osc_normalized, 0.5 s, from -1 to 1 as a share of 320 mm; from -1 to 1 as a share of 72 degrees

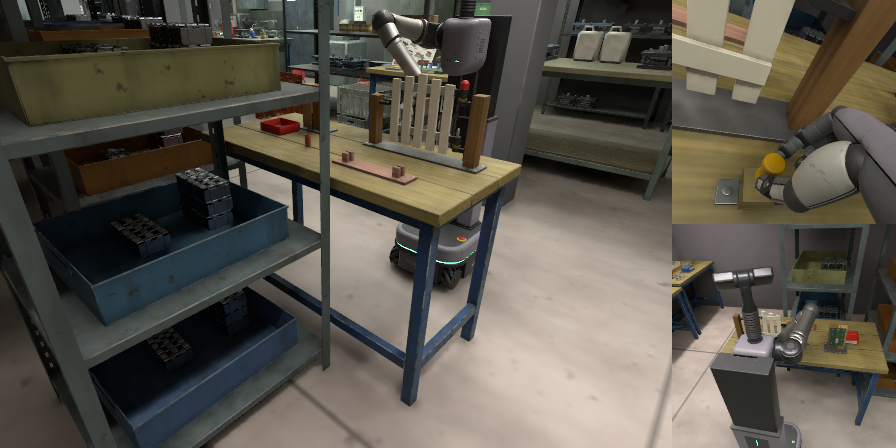R 441 -3 864, 21 37 -91, 87 -50 -1, 5, tips 13 25 104, 14 50 105, 5 37 60, -8 34 53. Base. Camera 1838 916 1273, -65 -60 -46, -68 73 1

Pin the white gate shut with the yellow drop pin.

[0.004, 0.000, 0.099, 0.000, 0.000, 0.000, 1.00, 0.000, 0.000, 0.000, 0.000, -0.003, -0.001, 0.000, 0.001, -0.012, 0.000, 0.000, -0.008, 0.000, 0.000, 0.000]
